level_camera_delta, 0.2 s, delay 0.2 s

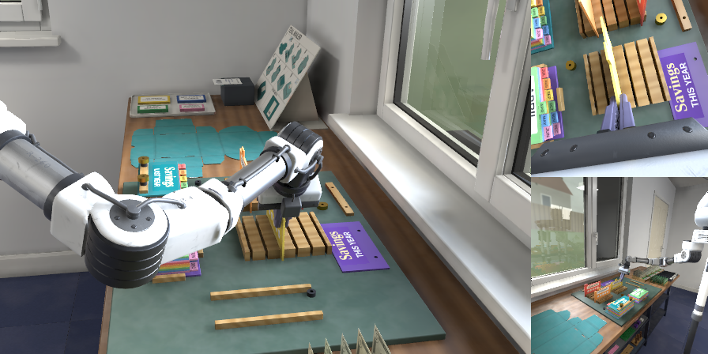R 40 537 1015, -9 87 49, 98 0 17, 4. Base. Camera 627, 1 40 92, 100 -2 0

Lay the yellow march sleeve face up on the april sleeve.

R499441499500500501497
